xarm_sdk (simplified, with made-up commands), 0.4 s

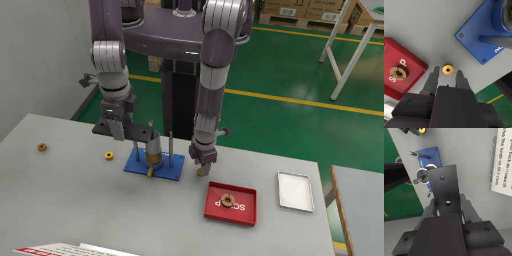R 464 -62 1069, 0 0 -100, 100 0 0, 56. L 399 165 865, 0 0 -100, -85 -53 0, 42. Base. Camera 935 196 1596, -69 -10 -71, -18 98 5
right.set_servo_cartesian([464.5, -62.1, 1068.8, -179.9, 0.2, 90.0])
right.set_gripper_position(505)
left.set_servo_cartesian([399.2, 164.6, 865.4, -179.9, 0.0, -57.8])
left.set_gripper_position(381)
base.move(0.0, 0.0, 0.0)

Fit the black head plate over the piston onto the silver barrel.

right.set_servo_cartesian([452.9, -4.9, 1088.1, -179.7, -0.1, 90.0])
right.set_gripper_position(410)
left.set_servo_cartesian([398.9, 165.1, 865.5, -179.8, 0.0, -57.8])
